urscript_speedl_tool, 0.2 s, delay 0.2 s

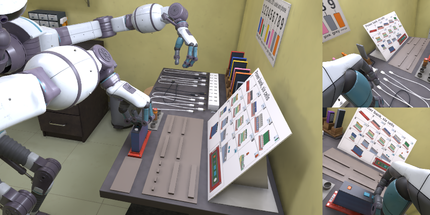R -59 477 696, 6 100 -2, 94 -7 -32, 0, tips 24 48 133, 28 65 136, 8 54 86. L 116 409 1155, -21 95 -22, -73 -1 68, 30, tips 21 -32 153, 30 -83 155, 6 -83 154. Base. Camera 578, 2 50 87, 100 -4 0

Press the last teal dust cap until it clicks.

speedl(in_tool([0.000, 0.000, 0.000, 0.00, 0.00, 0.00]), a=5) # right
rq_move(255) # right
set_thumb([0.000, 0.000, 0.000]) # right
set_index([0.000, 0.000, 0.000]) # right
set_middle([0.000, 0.000, 0.000]) # right
speedl(in_tool([0.000, 0.000, 0.000, 0.00, 0.00, 0.00]), a=5) # left
rq_move(190) # left
set_thumb([0.000, 0.000, 0.000]) # left
set_index([0.000, 0.000, 0.000]) # left
set_middle([0.000, 0.000, 0.000]) # left
set_base([0.000, 0.000, 0.00])
